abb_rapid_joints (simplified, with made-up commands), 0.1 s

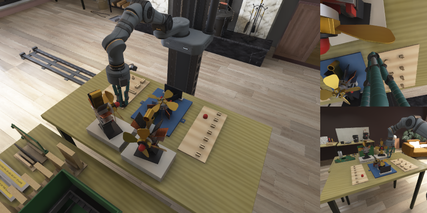R joints 14 -21 52 60 -20 76 -44, 705 32 73, 6 3 -100, 50 -87 1, 22. Torso joints 714. Base. Camera 1177 529 745, -59 -35 -73, -52 85 1
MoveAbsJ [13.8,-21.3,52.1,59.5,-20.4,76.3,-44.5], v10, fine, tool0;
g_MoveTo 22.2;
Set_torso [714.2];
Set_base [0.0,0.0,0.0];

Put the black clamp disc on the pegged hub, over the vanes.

MoveAbsJ [12.4,-25.1,46.0,66.1,-21.0,76.5,-38.7], v400, fine, tool0;
g_MoveTo 12.9;
